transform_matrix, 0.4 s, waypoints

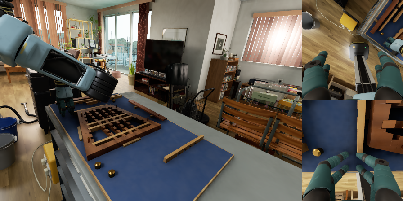R 371 -124 29, 0 0 -100, -55 -84 0, 16, tips 19 -16 131, 19 16 131, -19 17 131, -19 -16 131. L 385 145 308, 0 0 -100, 0 -100 0, 112, tips 19 66 131, 19 -66 131, -19 -66 131, -19 66 131. Base. Camera -172 -666 372, 91 21 -35, 25 -97 8
right matrix: 0.836 -0.548 -0.001 0.371 -0.548 -0.836 0.000 -0.124 -0.001 0.001 -1.000 0.029; gripper: 0.016; thumb: 0.019 -0.016 0.131; index: 0.019 0.016 0.131; middle: -0.019 0.017 0.131; ring: -0.019 -0.016 0.131
left matrix: 1.000 0.000 -0.001 0.385 0.000 -1.000 0.001 0.145 -0.001 -0.001 -1.000 0.308; gripper: 0.112; thumb: 0.019 0.066 0.131; index: 0.019 -0.066 0.131; middle: -0.019 -0.066 0.131; ring: -0.019 0.066 0.131
base: 0.000 0.000 0.000

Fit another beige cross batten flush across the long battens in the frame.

right matrix: 0.836 -0.548 0.000 0.475 -0.548 -0.836 0.000 -0.191 0.000 0.000 -1.000 0.029
left matrix: 1.000 0.000 0.000 0.385 0.000 -1.000 0.001 0.144 0.000 -0.001 -1.000 0.308
